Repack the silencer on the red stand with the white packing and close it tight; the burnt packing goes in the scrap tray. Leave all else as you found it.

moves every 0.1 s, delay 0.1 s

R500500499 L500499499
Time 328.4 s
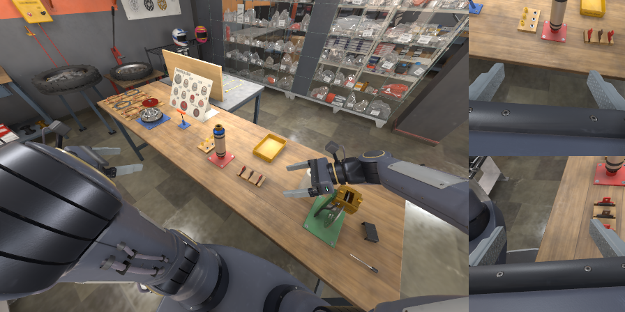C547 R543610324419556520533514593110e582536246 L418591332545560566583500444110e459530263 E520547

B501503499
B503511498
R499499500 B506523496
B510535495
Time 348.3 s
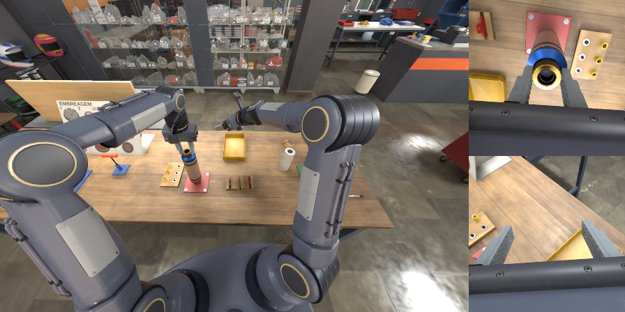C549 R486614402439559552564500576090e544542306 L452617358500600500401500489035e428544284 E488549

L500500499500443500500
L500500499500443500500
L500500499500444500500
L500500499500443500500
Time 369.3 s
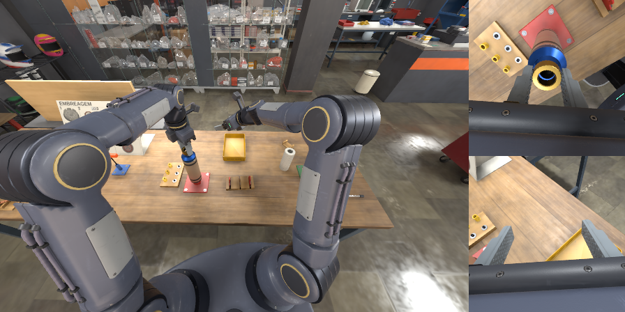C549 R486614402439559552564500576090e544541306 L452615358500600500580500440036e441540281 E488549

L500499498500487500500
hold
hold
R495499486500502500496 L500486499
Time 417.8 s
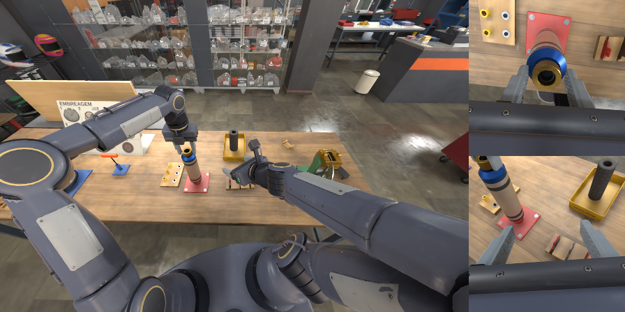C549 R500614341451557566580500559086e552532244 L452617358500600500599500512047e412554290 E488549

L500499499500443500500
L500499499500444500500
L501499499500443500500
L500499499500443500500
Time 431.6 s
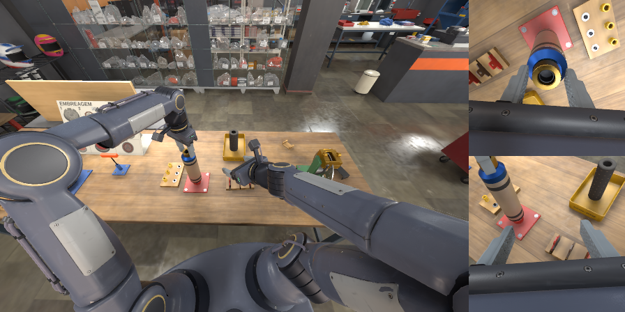C549 R500614341451557566580500559086e552532244 L452617358500600500411500546047e424545286 E488549

L501499499500444500500
L500499499500445500500
L500500499500444500500
L500500499500444500500
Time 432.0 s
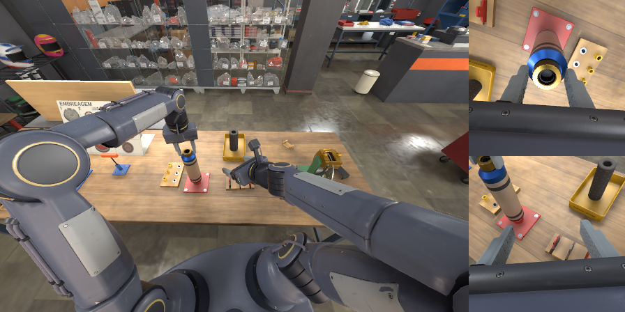C549 R500614341451557566580500559086e552532244 L452617358500600500406500466047e429543284 E488549

L500500499500444500500
L500499499500443500500
L500499499500445500500
L500499499501444500500
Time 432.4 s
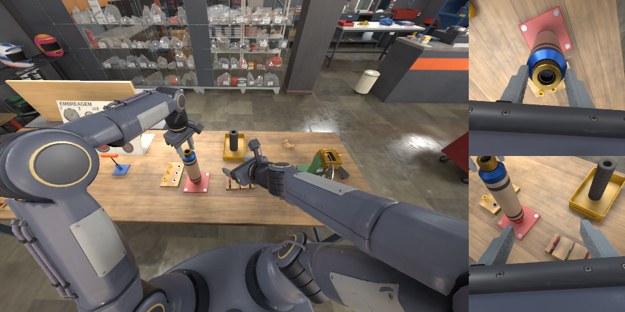C549 R500614341451557566580500559086e552532245 L452617358500600500470500404047e435541283 E488549

L500499499501444500500
L500499499500443500500
L500500499500445500500e509499500
L500500499500448500460
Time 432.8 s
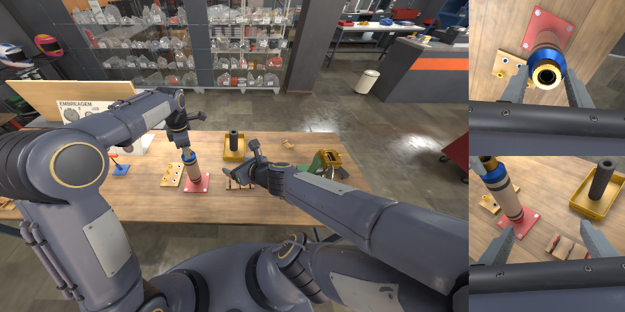C549 R500614341451557566580500559086e552532245 L452617358500600500540500408047e439541283 E488549

L500499499500463500460
L500499499500482500460
hold
L500500499500498500500
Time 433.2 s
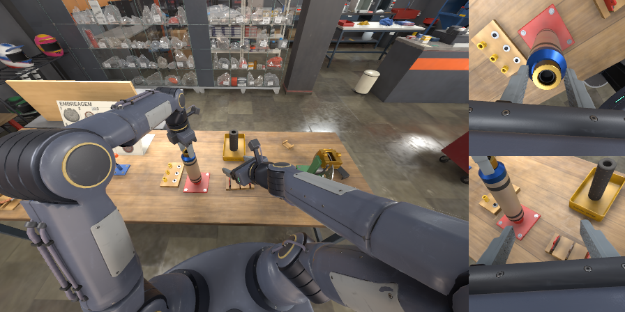C549 R500614341451557566580500559086e552532245 L452617358500600500576500436047e442540282 E488549

hold
hold
L500499499501501500490
L500499499501501500490
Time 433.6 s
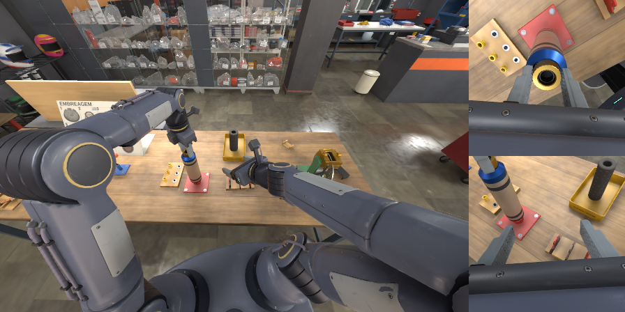C549 R500614341451557566580500559086e552532244 L452618358500600500577500436036e442540282 E488549

L500499499500500500490
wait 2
L500499499500523500500
L500499499500546500500
L500499499500556500500
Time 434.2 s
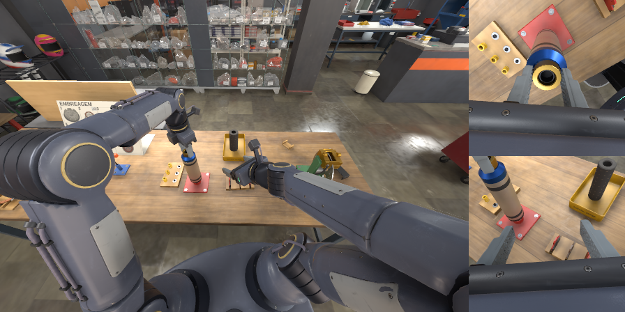C549 R500614341451557566580500559086e552532245 L452618358500600500561500421036e439541283 E488549

L500499499500557500500
L500499499500557500500
L500499499500556500500
L500499499500556500500
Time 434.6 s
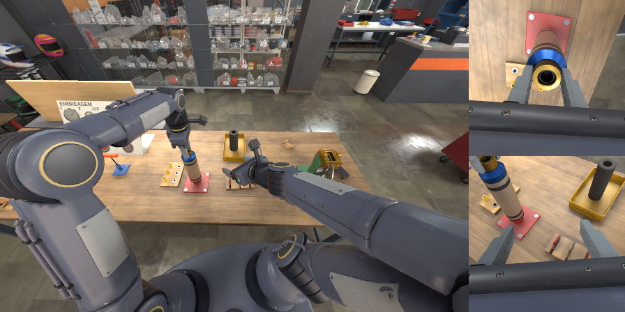C549 R500614341451557566580500559086e552532245 L452618358500600500483500402036e434542283 E488549

L500499499500557500500
L500499499500557500500
L500499499500557500500
L500499499500556500500
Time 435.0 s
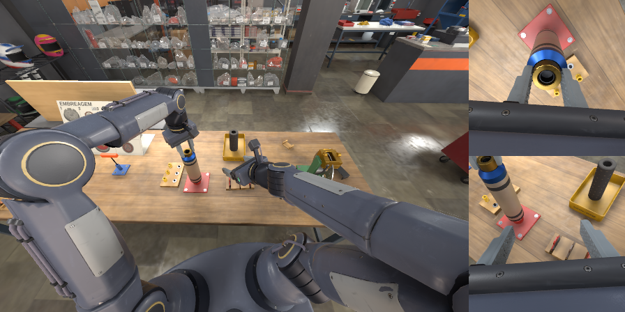C549 R500614341451557566580500559086e552532245 L452618358500600500421500438036e431543284 E488549

L500499499500556500500
L500499499500557500500
L500499499500558500500
L500499499500556500500
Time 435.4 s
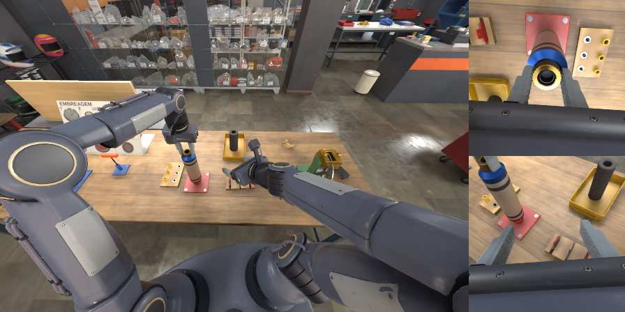C549 R500614341451557566580500559086e552532244 L452618358500600500401500517036e426544285 E488549

L500499499500556500500
L500499499500557500500
L500499499500557500500
L500499499500556500500e487508504
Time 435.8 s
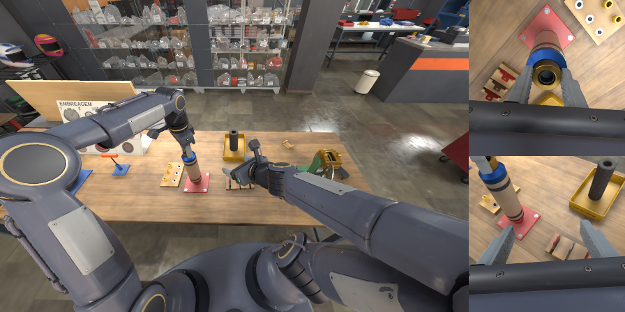C549 R500614341451557566580500559086e552532244 L452618358500600500454500589036e421547287 E488549

L501499499500554500500
L501499499500541500500
L500499499500488500500
hold
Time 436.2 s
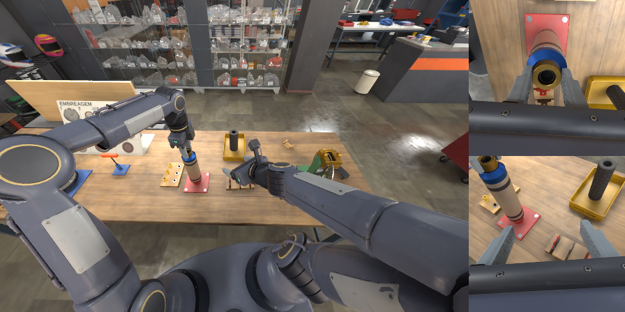C549 R500614341451557566580500559086e552532244 L452618358500600500514500599036e419549288 E488549

hold
L501500499500499500490
L501500499500499500490
L501500499500504500490
L501500499500518500500
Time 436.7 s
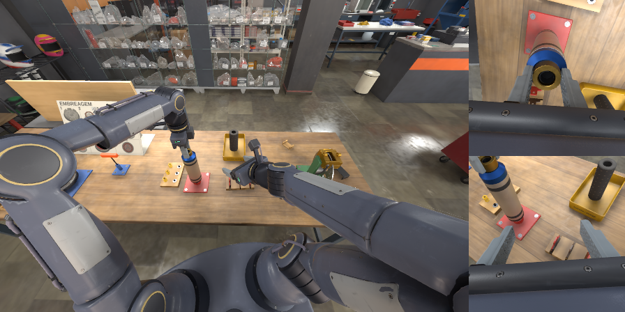C549 R500614341451557566580500559086e552532245 L452618358500600500491500600035e419548287 E488549

L501499499500533500500
L500499499500540500500
L499499499500536500500
L500500499500521500500
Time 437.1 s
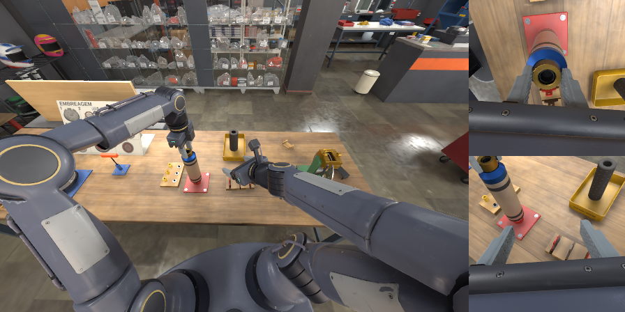C549 R500614341451557566580500559086e552532244 L452618358500600500534500594036e417550288 E488549

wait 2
L500500499500502500535
hold
L500499499
hold
